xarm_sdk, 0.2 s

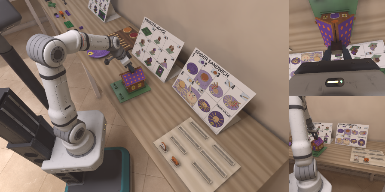R 354 400 164, 34 16 -93, -42 91 0, 33. Base. Camera 433 -427 912, -1 62 -78, 100 -5 -5
arm.set_servo_cartesian([354.2, 400.1, 163.5, -179.9, 22.0, -155.0])
arm.set_gripper_position(256)
base.move(0.0, 0.0, 0.0)

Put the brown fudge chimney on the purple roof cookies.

arm.set_servo_cartesian([354.2, 400.2, 163.3, -180.0, 21.7, -155.0])
arm.set_gripper_position(365)
